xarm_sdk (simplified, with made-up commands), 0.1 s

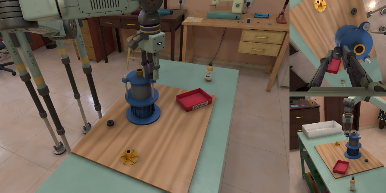R 698 52 231, 0 0 -100, -98 20 0, 27. Base. Camera 1096 -421 572, -56 59 -58, 76 65 -6
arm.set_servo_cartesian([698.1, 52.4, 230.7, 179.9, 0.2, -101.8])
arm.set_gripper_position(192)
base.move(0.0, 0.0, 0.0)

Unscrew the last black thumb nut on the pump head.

arm.set_servo_cartesian([698.1, 52.4, 230.7, 179.9, 0.2, -90.3])
arm.set_gripper_position(0)
base.move(0.0, -0.1, 0.0)
